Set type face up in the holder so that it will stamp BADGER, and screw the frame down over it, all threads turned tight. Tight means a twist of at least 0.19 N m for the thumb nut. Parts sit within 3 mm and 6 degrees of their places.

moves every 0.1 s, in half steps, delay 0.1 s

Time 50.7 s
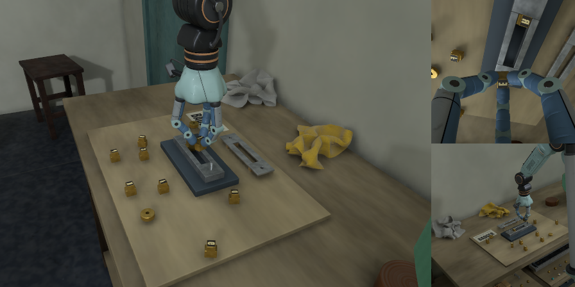C532 R494584399501600499599499514012t500485646i512507646m489506645e444461361

R482522563502534501500
R492538526502516501500
R499528504t500507497i492494496m506496497
R500510500t500506498i494495497m505497498
hold
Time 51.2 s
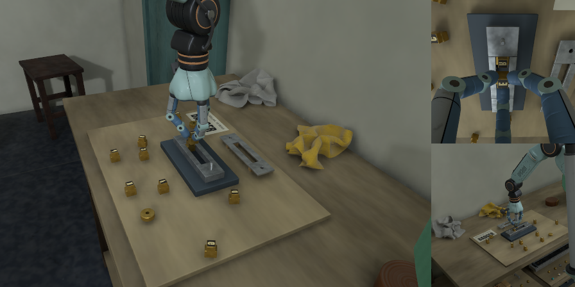C532 R491590407500600500600500498012t500485646i512507646m489506645e446465367

Rt500506497
R501502498t500505497i495495497m504497497
R500510500502504501500i496495498m503497498
R497516501502506501500t500504498
R497516501500504500500t500506498i495495497m504497498
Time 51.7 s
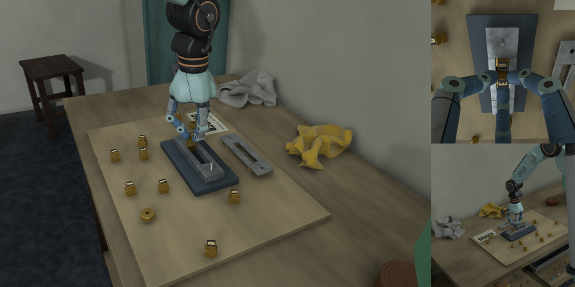C532 R491592408500600501600500495013t500484646i513507646m489506646e446466367

R500514500500502500500i494495496
R500512500t500506497
R499512502i494494496m505496497
R499516502t500506497i493493495m506495496
R499518502t500507497i490491494m507494495
